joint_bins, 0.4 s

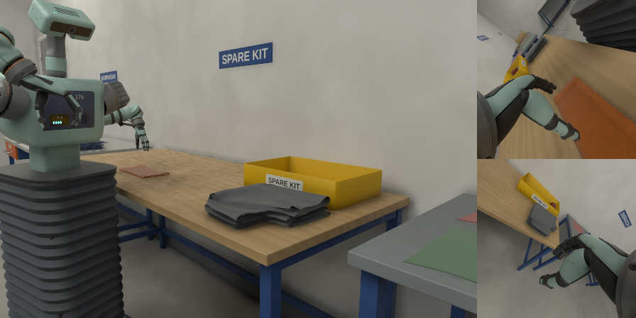R joints -32 131 39 108 155 -41 -23, 462 -252 302, 6 7 -100, 64 76 9, 47, tips 13 10 105, 18 69 105, 4 69 105. L joints -63 7 78 110 151 -123 -44, -110 491 126, 2 -1 -100, -95 32 -2, 81, tips 12 10 103, 18 -89 104, 3 -90 105. Torso joints 251. Base. Camera 1234 -700 349, -53 83 -16, 84 54 0

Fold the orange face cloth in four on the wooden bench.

129 128 128 128 128 127 129 148 128 128 128 128 128 128 128 128 128 155 116 127 118 100 122 122 255 128 128 128 128 128 128 128 128 128 127 128 128 128
